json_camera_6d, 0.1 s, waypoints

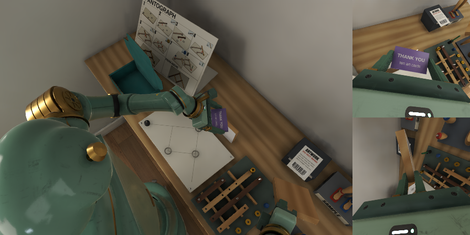R 289 248 643, 47 -21 86, -22 91 34, 17. L 155 6 840, 75 27 61, 2 90 -43, 87. Base. Camera 955, -6 -43 -90
{"right": {"position": [0.289, 0.248, 0.643], "rotation": [0.852, 0.354, -0.385, -0.223, 0.912, 0.345], "gripper": 0.017}, "left": {"position": [0.155, 0.006, 0.840], "rotation": [0.667, -0.326, -0.670, 0.015, 0.905, -0.426], "gripper": 0.087}, "base": [0.000, 0.000, 0.000]}

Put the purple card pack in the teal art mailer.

{"right": {"position": [0.289, 0.247, 0.642], "rotation": [0.845, 0.366, -0.390, -0.230, 0.907, 0.352], "gripper": 0.000}, "left": {"position": [0.156, 0.006, 0.840], "rotation": [0.668, -0.337, -0.663, 0.023, 0.901, -0.434], "gripper": 0.078}, "base": [-0.006, 0.004, 0.007]}
